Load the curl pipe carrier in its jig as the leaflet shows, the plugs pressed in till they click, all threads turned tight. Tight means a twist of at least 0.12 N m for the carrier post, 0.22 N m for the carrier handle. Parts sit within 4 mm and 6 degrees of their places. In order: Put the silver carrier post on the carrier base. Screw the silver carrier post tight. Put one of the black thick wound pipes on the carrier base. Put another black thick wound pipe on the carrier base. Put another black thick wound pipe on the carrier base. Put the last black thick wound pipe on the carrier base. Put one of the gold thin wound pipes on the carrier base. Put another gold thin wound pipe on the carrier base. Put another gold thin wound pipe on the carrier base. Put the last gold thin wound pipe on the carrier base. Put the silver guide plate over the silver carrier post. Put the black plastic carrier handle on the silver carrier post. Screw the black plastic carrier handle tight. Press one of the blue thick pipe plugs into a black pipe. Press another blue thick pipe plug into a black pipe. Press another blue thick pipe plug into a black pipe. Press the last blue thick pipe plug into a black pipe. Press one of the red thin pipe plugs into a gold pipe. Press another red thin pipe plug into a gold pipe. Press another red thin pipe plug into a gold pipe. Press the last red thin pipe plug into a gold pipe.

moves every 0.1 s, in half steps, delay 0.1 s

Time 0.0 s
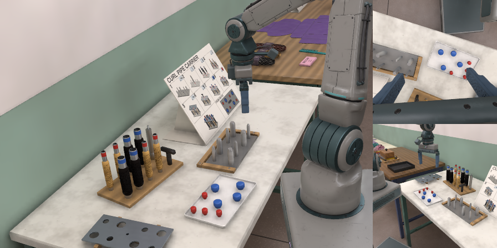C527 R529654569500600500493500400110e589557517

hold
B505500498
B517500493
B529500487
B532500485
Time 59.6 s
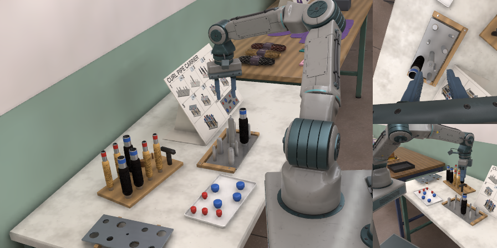C527 R511672617500600500401500488042e581595570

R385512428500488500500e430502514
R385510428500488500500e424502511
R385510428500488500500e420506511
R385512428500488502500
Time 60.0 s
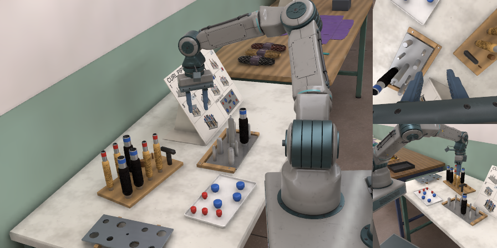C527 R489674604500600500402500480042e569595572

R385512428500488502500
R385512428500488500500
R387510431500488500500
R391510433500488500500
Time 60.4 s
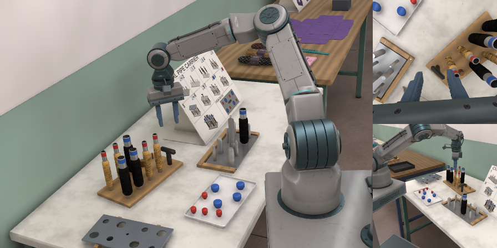C527 R461677586501600500405501470042e544599573

R402510438500490502500
R417510448500492502500
R440506463
R463506476500496500500
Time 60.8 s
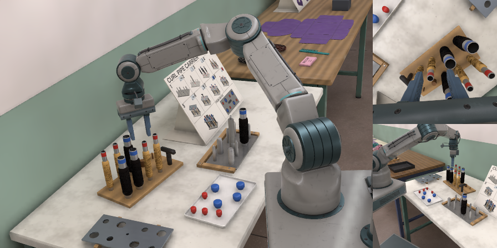C527 R442679574500600500407500464042e527603570

R481504488500496500500
hold
hold
hold
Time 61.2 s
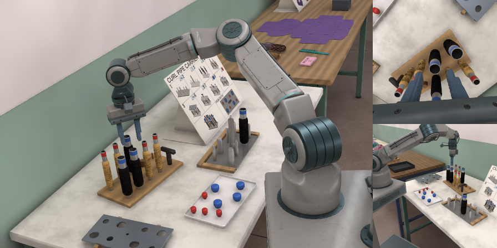C527 R438680572500600500407500462042e525604569

hold
R500516500
R500534500
R498550500
R498554500
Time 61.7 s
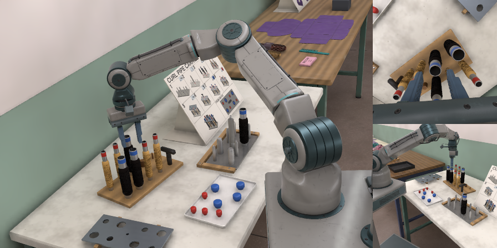C527 R438685572500600500407500462042e524607570

R500544500
R500526500
R502512500
R502506500
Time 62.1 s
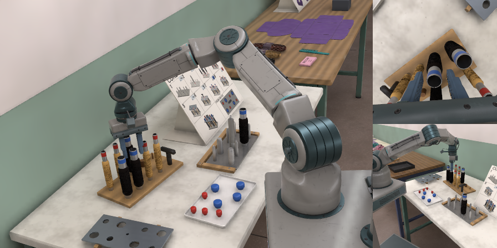C527 R438692572500600500407500462042e523609571

hold
hold
R498500500500500500479
hold
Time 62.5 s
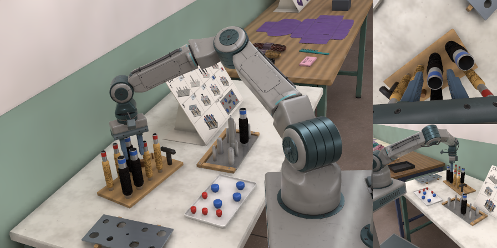C527 R438693572500600500407500462042e523610571

R500500500
hold
hold
R500500500500500500495
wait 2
R500484500
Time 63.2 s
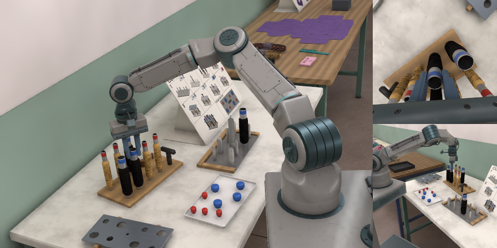C527 R438693572500600500408500462024e523610571

R500464500
R502432500
R502404500
R502384500
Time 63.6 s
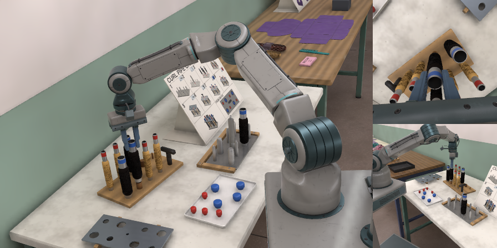C527 R438680572500600500407500462024e525603569

R504374500
R509372505e514458480
R517378510
R541410527
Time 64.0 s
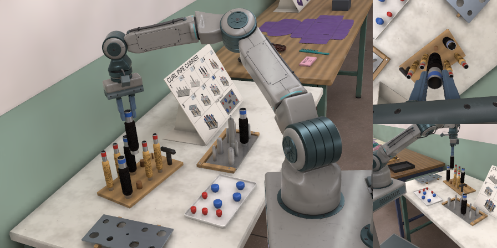C527 R440653573500600500407500462024e528594564

R566448542
R584496556
R595532565
R599550568
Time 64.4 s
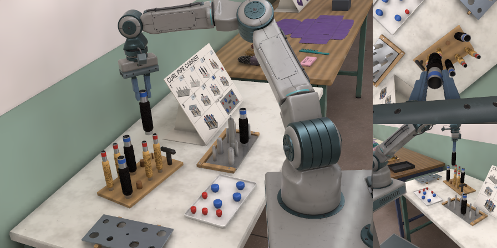C527 R457650584500600500407500462024e544590567

R599550566
R599548566
R599548566
R599550566
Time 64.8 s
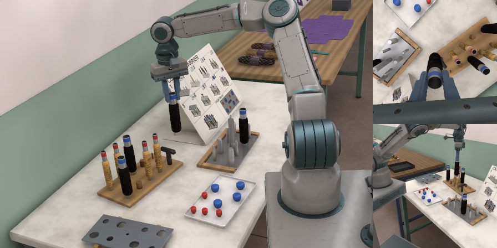C527 R478661599500600500407500462024e561593571

R599548566
R595546563e569528510
R590544561
R575538551
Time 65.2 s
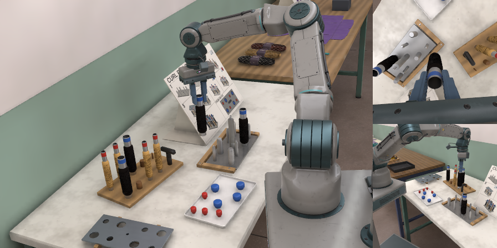C527 R499671613500600500407500462024e576598573

R560530539
R539522525
R524514515
R509506507
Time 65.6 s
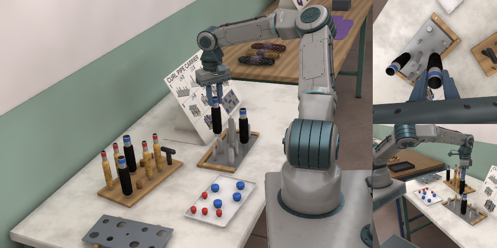C527 R508676619500600500408500462024e582601573

hold
hold
hold
R500514500
R500532500
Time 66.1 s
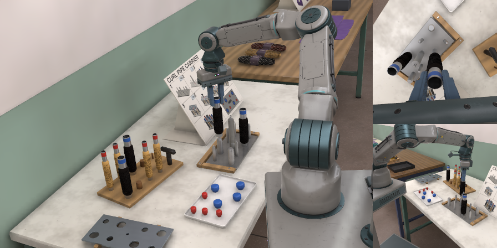C527 R508676619500600500407500462024e582602573

R500548500
R500554500
R500558500
R500552500
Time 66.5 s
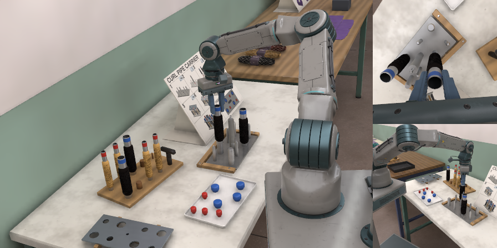C527 R508686619500600500408500462024e582605575

R500538500
R500524498
R500512500
R500506500
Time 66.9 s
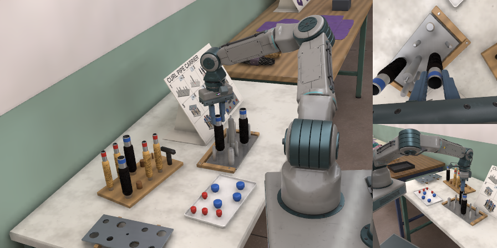C527 R508695619500600500407500462024e581609577

R500502500
hold
hold
R500502500500500500512
hold
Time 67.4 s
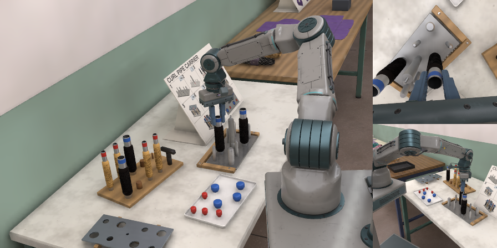C527 R508695619500600500407500462027e581609577

hold
hold
R500490498
R500474498
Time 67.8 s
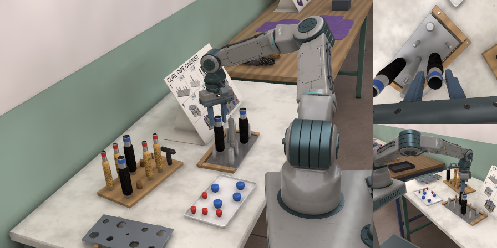C527 R508695619500600500407500462036e581609577

R498444498
R493408495e502462480
R472400479500500500505
R443418457500498500500
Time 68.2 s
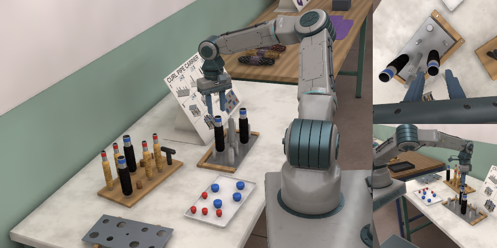C527 R507680618500600500407500462036e582604575

R415452438500496500500
R398488426500496500500
R391508419500496500500
R389514417500496500500
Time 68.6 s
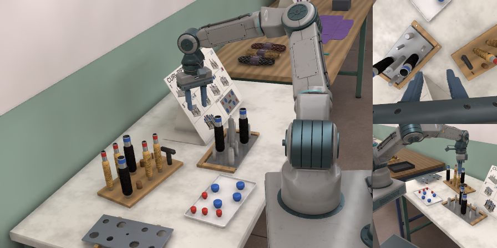C527 R489673604500600500408500460041e572597573

R389514417500496500500
R391514419e411512504
R391514419500496500500
R391512419
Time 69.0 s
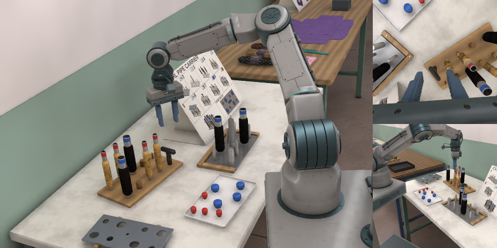C527 R465676587500600500409501458041e553598574

R393512417500496502500
R395512419500496502500
R404512428
R418512440500498500500
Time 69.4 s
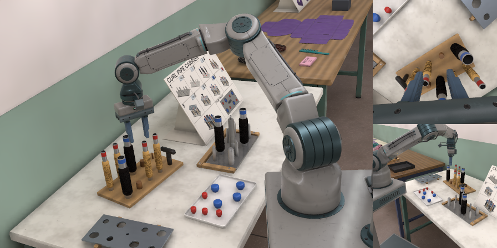C527 R440679567500600500411500455041e526602569

R443508457
R465506474500498502500
R482504486
hold
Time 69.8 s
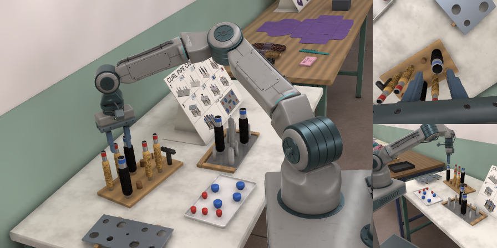C527 R431680560500600500411500454041e517605566

R498500498
hold
hold
R500516502
R498534504
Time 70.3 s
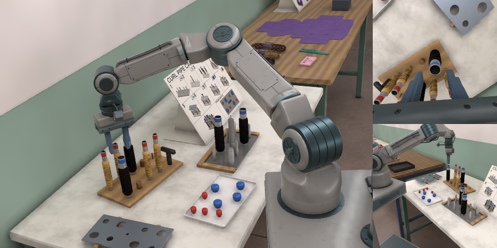C527 R430680560500600500411500454041e517606566

R498548504
R500552500
R500540500
R500526500
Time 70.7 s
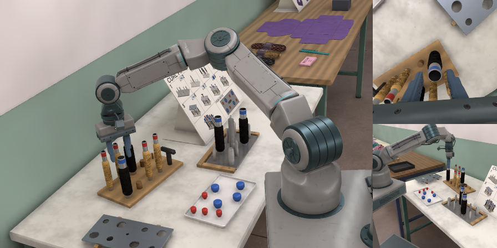C527 R430691561500600500411500454041e516610568

R500514500
hold
R500500500
R500500500500500500480
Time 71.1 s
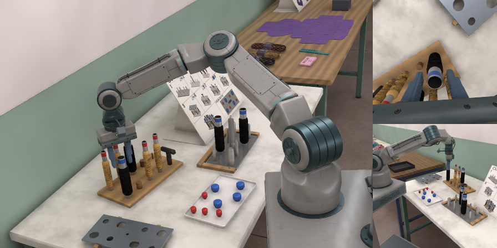C527 R430693561500600500411500454041e515611568

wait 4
R500500500500500500496
hold
hold
R500484500
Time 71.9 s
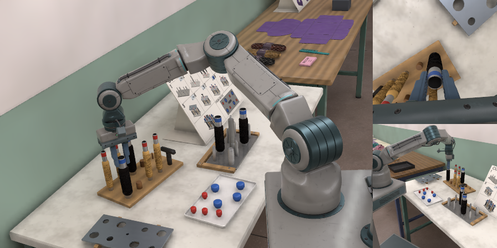C527 R430693561500600500411500454024e515611568

R500466500
R504436500
R512412503
R538408517
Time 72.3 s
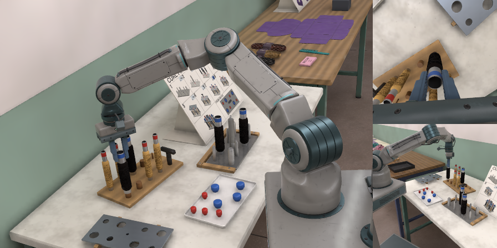C527 R430686561500600500411500454024e517608567

R569424530e571456510
R594454543
R607482551
R613496551
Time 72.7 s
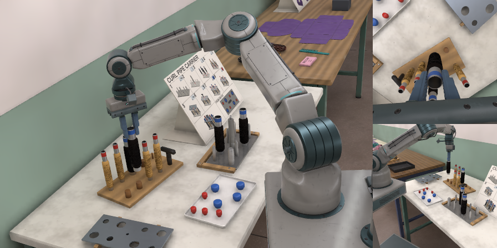C527 R443670567499600500411500454024e531598568

R615496552
R615496550
R615496552e607490500
R615496552
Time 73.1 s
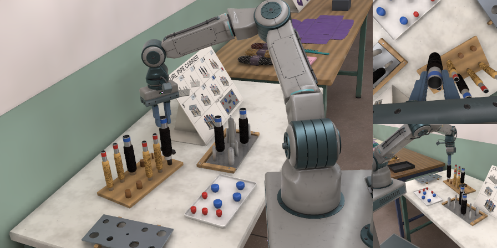C527 R468669578499600500411499454024e554593570

R615496552
R615496552
R613496551
R611500549e587506480
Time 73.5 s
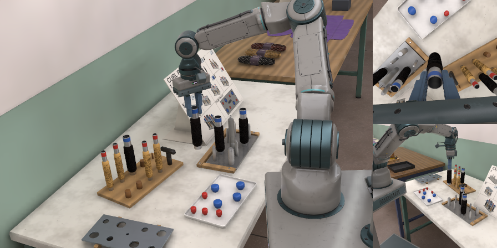C527 R496669591499600500411499454024e582591566

R602504544e576512483
R576520535
R552536524
R527536513
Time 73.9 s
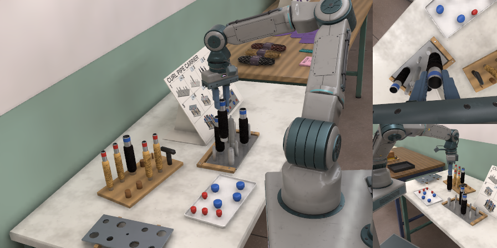C527 R514670599499600500411499454024e593593564

R510524503
R502512500
R498504500
hold
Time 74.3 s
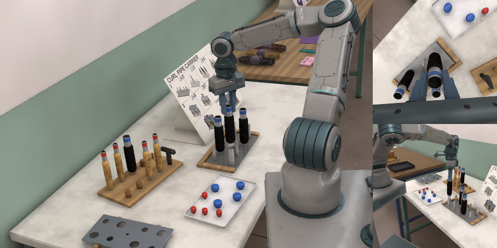C527 R517676600500600500411500454024e595595565

hold
R498514498
R498532498
R500548500
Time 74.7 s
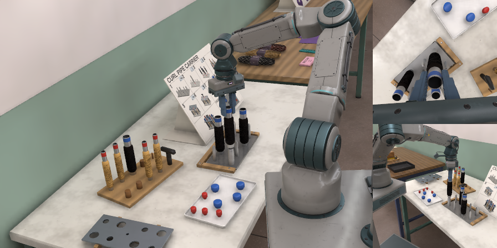C527 R517679600500600500411500454024e595597566

R500556500
R500558500e498530520
R500552500e500530518
R500538498
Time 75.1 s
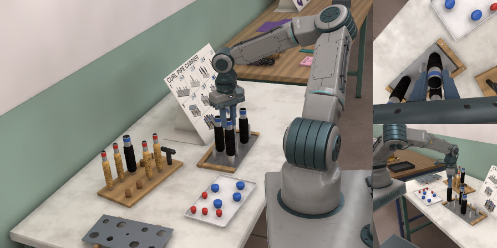C527 R517690600500600500411500454024e594601569

R500524498
R500512500
R500506500
hold
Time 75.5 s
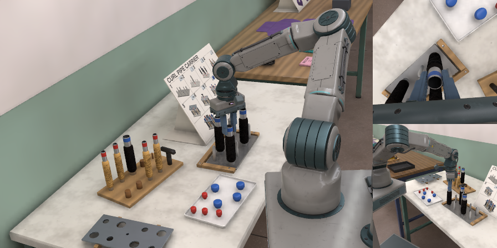C527 R517695600500600500411500454024e594604571

hold
R500500500
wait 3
R500500500500500500512
hold
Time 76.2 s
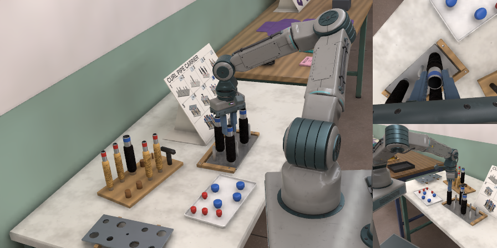C527 R517695600500600500411500454036e594604571

hold
hold
R500494500
R500480500
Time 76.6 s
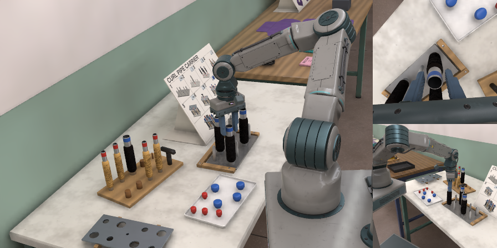C527 R517694600500600500411500454036e594604570

R498454500
R494420503
R474410513500500500505
R436436533
